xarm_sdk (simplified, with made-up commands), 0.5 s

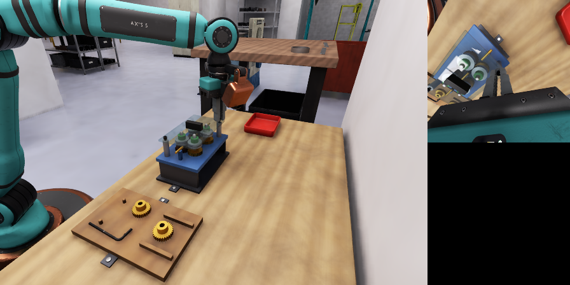R 758 294 144, 0 0 -100, 58 82 0, 9. Camera 952 -309 412, -29 82 -49, 94 33 0
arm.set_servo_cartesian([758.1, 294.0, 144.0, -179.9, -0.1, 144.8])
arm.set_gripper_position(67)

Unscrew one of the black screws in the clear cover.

arm.set_servo_cartesian([758.3, 294.0, 143.5, -180.0, -0.2, 219.9])
arm.set_gripper_position(0)
